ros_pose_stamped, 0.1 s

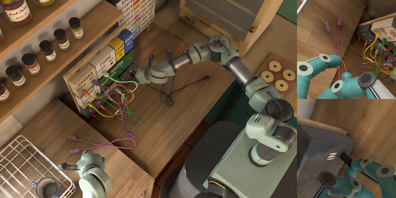R 672 -136 63, 64 -3 -77, -77 3 -64, 21, tips 0 28 101, 9 12 147, -6 11 146. L 484 337 298, 58 -26 -77, 70 -32 64, 28, tips 0 -29 102, 16 -9 146, -16 -10 147. Base. Camera 148 435 1333, 27 -36 -89, -77 -64 2
right_pose: {position: {x: 0.6722, y: -0.1357, z: 0.0635}, orientation: {x: -0.650, y: 0.679, z: -0.246, w: 0.236}}
right_gripper: {position: 0.0206}
right_thumb: {thumb_x: 0.0000, thumb_y: 0.0278, thumb_z: 0.1013}
right_index: {index_x: 0.0090, index_y: 0.0118, index_z: 0.1471}
right_middle: {middle_x: -0.0063, middle_y: 0.0106, middle_z: 0.1461}
left_pose: {position: {x: 0.4838, y: 0.3373, z: 0.2983}, orientation: {x: 0.790, y: 0.510, z: 0.184, w: 0.286}}
left_gripper: {position: 0.0283}
left_thumb: {thumb_x: 0.0000, thumb_y: -0.0285, thumb_z: 0.1023}
left_index: {index_x: 0.0165, index_y: -0.0091, index_z: 0.1465}
left_middle: {middle_x: -0.0164, middle_y: -0.0097, middle_z: 0.1465}
base: {forward: 0.0000, left: 0.0000, turn_left: 0.000}

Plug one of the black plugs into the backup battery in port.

right_pose: {position: {x: 0.6826, y: -0.1342, z: 0.0630}, orientation: {x: -0.648, y: 0.676, z: -0.253, w: 0.242}}
right_gripper: {position: 0.0055}
right_thumb: {thumb_x: 0.0000, thumb_y: 0.0278, thumb_z: 0.1009}
right_index: {index_x: 0.0029, index_y: 0.0041, index_z: 0.1438}
right_middle: {middle_x: 0.0012, middle_y: 0.0007, middle_z: 0.1412}
left_pose: {position: {x: 0.4845, y: 0.3371, z: 0.2980}, orientation: {x: 0.790, y: 0.510, z: 0.184, w: 0.286}}
left_thumb: {thumb_x: 0.0000, thumb_y: -0.0286, thumb_z: 0.1017}
left_index: {index_x: 0.0168, index_y: -0.0092, index_z: 0.1466}
left_middle: {middle_x: -0.0163, middle_y: -0.0091, middle_z: 0.1468}
base: {forward: 0.0000, left: -0.0001, turn_left: -0.001}
